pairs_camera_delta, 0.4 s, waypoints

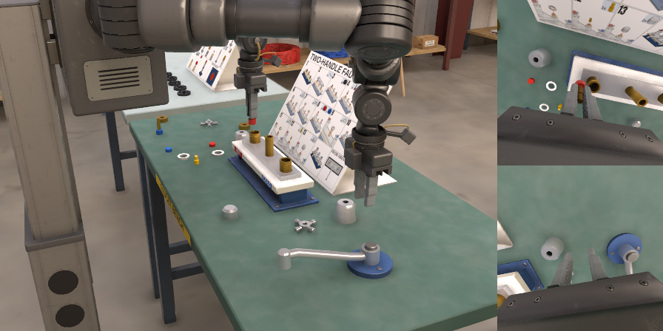R 247 67 1165, 2 91 42, 36 38 -85, 29. L 10 -147 1515, 3 91 42, 36 38 -85, 11. Base. Camera 1505, -2 -91 -42

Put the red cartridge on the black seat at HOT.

R: position x=+0 y=+0 z=+0 | L: position x=+7 y=+19 z=-27 rotation rx=-0.1 ry=+0.0 rz=+0.1 grip=-11 | base forward=+0 left=+0 turn_left=+0.0
